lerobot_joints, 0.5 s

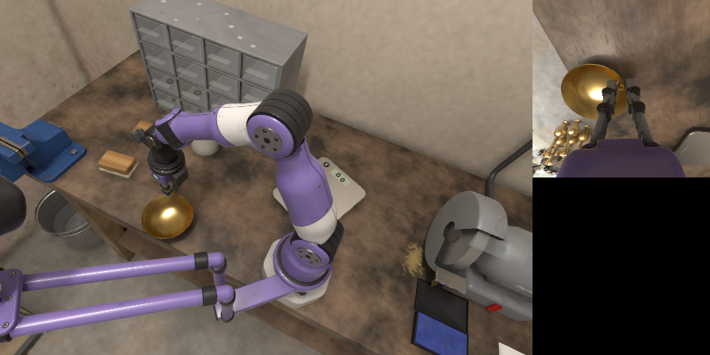R joints -42 21 108 2 45 8, 256 219 948, 10 5 -99, 53 -85 0, 12. Camera -132 191 1525, 51 -28 -82, -34 -93 11
{"j1.pos": -41.7, "j2.pos": 21.0, "j3.pos": 108.2, "j4.pos": 1.8, "j5.pos": 44.5, "j6.pos": 8.0, "grip.pos": 15}

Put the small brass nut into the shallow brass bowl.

{"j1.pos": -50.3, "j2.pos": 17.9, "j3.pos": 113.5, "j4.pos": 1.2, "j5.pos": 42.9, "j6.pos": 9.8, "grip.pos": 0}
